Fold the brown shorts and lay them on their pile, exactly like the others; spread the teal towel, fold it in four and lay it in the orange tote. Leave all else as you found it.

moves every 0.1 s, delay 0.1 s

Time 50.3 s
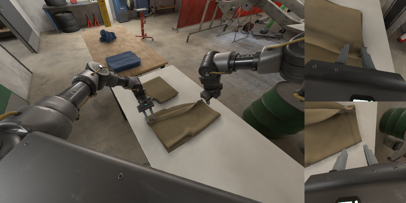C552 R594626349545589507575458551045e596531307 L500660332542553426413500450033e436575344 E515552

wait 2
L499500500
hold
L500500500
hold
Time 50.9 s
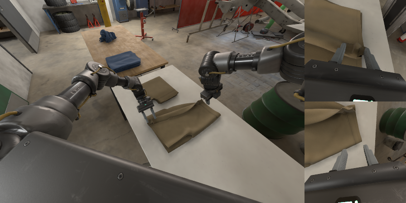C552 R594626349545589507575458551045e596531307 L500660332542553426413500450050e436575344 E515552

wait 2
L495497508
L490493518
L486488527
L485484528501500500500
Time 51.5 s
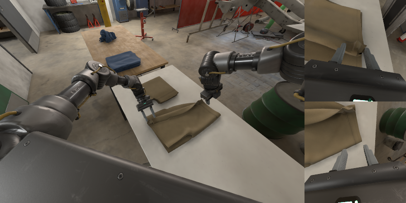C552 R594626350545589508575458551045e596531307 L499659334542553426413500450050e437574344 E515552

L487481524506500503500
L490479518511500506500
L494476513514500508500e487458506
L496473511514500508500
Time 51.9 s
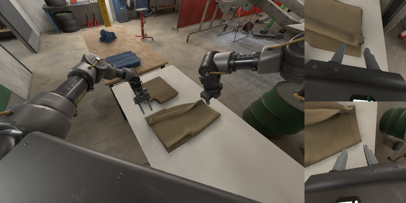C552 R594626349545589507575458551045e596531307 L493652344540560431413500450050e435565346 E515552

L498469510514500508500
L499469509514500508500
L500473507512501507500e496470498
L500479504508501505500
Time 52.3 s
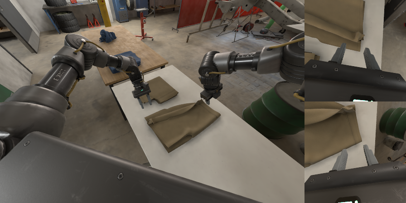C552 R594626349545589507575458551045e596531307 L492640349533576444413500450050e431548347 E515552

L500488502504500503500
L500496501
hold
hold
